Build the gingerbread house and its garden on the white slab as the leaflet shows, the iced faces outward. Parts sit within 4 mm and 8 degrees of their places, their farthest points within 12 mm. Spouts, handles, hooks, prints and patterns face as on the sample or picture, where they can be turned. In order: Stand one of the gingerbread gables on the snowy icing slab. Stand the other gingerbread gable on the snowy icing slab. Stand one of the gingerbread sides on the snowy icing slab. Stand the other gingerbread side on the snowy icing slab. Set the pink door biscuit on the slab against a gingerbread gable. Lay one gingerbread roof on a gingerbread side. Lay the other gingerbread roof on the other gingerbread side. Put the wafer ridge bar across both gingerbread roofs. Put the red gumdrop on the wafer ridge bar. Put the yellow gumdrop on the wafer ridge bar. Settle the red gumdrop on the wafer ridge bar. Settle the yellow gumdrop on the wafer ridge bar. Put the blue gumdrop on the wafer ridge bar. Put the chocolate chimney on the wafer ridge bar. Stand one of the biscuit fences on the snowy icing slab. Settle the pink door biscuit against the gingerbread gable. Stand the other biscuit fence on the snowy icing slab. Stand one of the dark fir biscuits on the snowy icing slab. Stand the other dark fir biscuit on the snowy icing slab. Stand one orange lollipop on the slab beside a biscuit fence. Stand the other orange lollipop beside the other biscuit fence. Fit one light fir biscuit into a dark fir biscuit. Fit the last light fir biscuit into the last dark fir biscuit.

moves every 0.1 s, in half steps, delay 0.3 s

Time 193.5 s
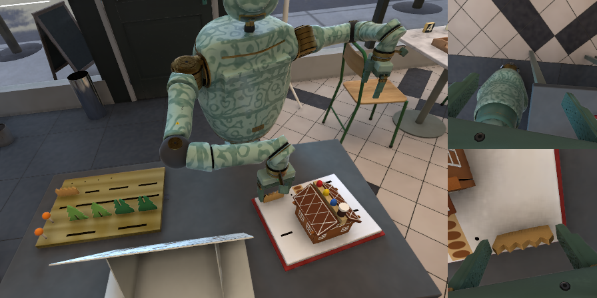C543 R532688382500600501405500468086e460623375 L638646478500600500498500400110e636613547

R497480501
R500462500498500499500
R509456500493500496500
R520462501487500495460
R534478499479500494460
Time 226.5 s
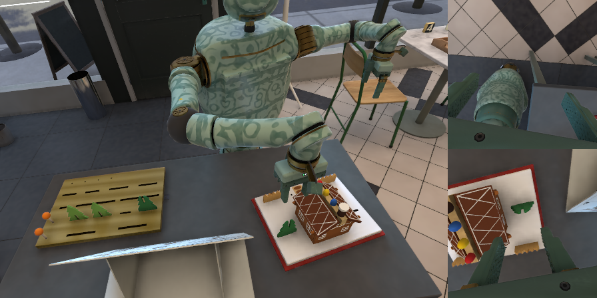C543 R538644349500600501405500468049e471599373 L638646478500600500498500400110e636613547

B518496547
B513496536
B506498519
hold
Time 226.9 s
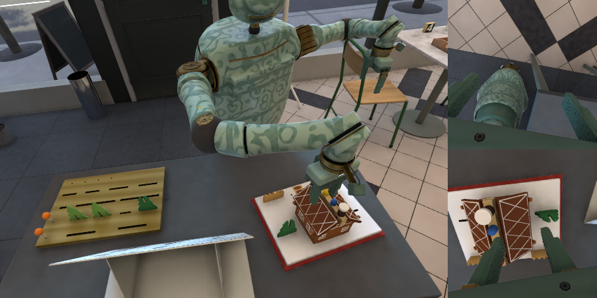C543 R556644347499600501409500458049e486600364 L641646487500600500509500400110e631613555

hold
hold
hold
hold
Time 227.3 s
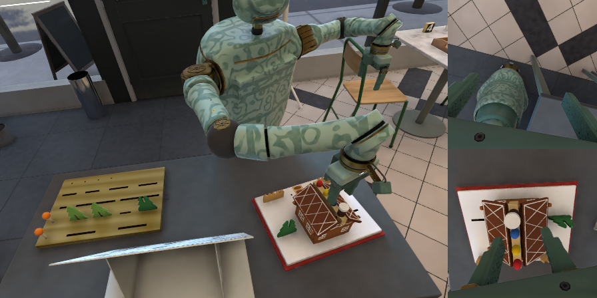C543 R566644347499600501412500452049e496599359 L642646492500600500516500401110e627613560

hold
R477502506500502500500
R452506509500504500500
R424510513500506500500
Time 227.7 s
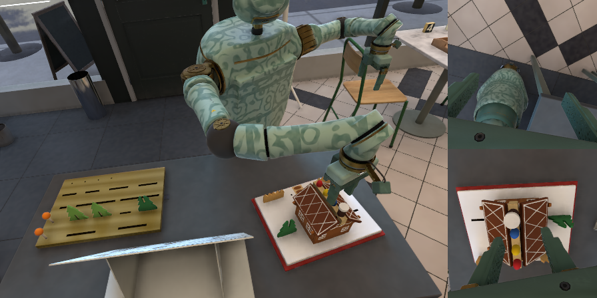C543 R566644347499600501412500452049e496599359 L642646492500600500516500401110e627613560

R406512517500508500500
R395514520500508500500
R390514522500508500500
R390514522502510501500
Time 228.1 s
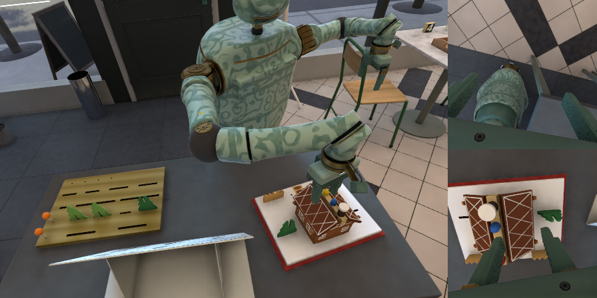C543 R554646350500600500411500455049e486600357 L642647492500600500516500401110e627613560

R390514522502510501500
R391516520502508501500
R390516522502508501500
R390514522502508501500
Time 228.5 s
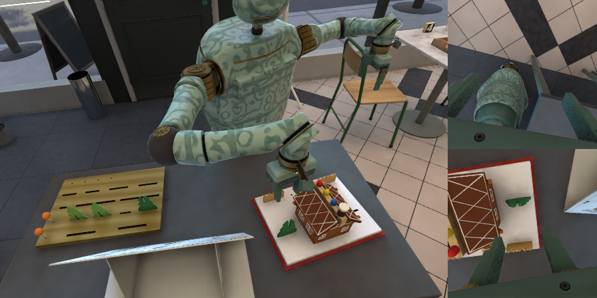C543 R531649354500600500408500461049e462601357 L642646492500600500516500401110e627613560

R388514521503508504500
R388514521504510502500
R390516522504510502503
R390516522505508503500
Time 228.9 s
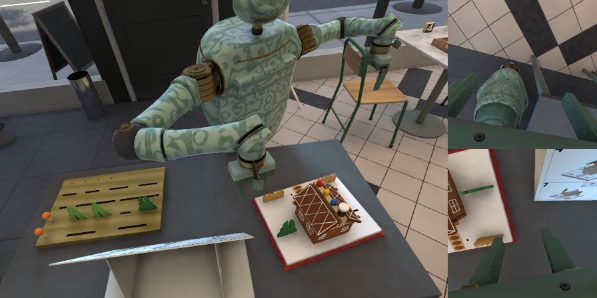C543 R508652359501600501406501467049e438603364 L642646492500600500516500401110e627613560

R388516521505506503500
R388514521505506503500
R389514524507508504500
R389514524508508502500
